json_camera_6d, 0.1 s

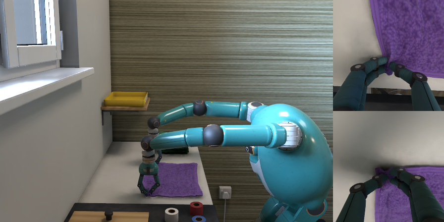R -75 295 1867, -1 98 21, 100 1 1, 0, tips 0 -9 143, 12 7 145, -12 8 145. L -83 373 1509, -1 98 22, 100 2 0, 2, tips 0 9 143, 12 -10 145, -12 -10 145. Base. Camera 702, 1 -98 -21
{"right": {"position": [-0.075, 0.295, 1.867], "rotation": [-0.006, -0.207, 0.978, 1.000, 0.010, 0.008], "gripper": 0.000, "thumb": [0.000, -0.009, 0.143], "index": [0.012, 0.007, 0.145], "middle": [-0.012, 0.008, 0.145]}, "left": {"position": [-0.083, 0.373, 1.509], "rotation": [0.005, -0.221, 0.975, 1.000, 0.016, -0.002], "gripper": 0.002, "thumb": [0.000, 0.009, 0.143], "index": [0.012, -0.010, 0.145], "middle": [-0.012, -0.010, 0.145]}, "base": [0.000, 0.000, 0.000]}

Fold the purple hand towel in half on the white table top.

{"right": {"position": [-0.071, 0.289, 1.865], "rotation": [-0.006, -0.207, 0.978, 1.000, 0.018, 0.010], "gripper": 0.000, "thumb": [0.000, -0.001, 0.140], "index": [0.012, 0.002, 0.143], "middle": [-0.012, 0.002, 0.143]}, "left": {"position": [-0.079, 0.366, 1.507], "rotation": [0.005, -0.221, 0.975, 1.000, 0.024, 0.000], "gripper": 0.000, "thumb": [0.000, 0.003, 0.140], "index": [0.012, -0.004, 0.143], "middle": [-0.012, -0.004, 0.143]}, "base": [0.000, 0.000, 0.000]}
